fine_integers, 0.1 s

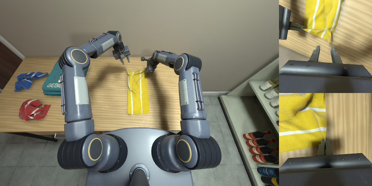R 687 -55 834, 20 34 -92, 98 -4 20, 2. L 678 104 953, 10 -20 -97, -23 95 -22, 34. Base. Head 0 60. Camera 41 1 1591, 49 0 -87, 0 -100 0
68652,-5514,83359,-21066,-21043,-5932,191,67839,10415,95282,-3755,30270,-3255,3358,0,0,0,-16,10520

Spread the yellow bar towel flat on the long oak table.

67458,-4608,83367,-21078,-21043,-5942,0,67876,10403,95255,-3755,30271,-3247,3358,997,-890,16,-4,10520
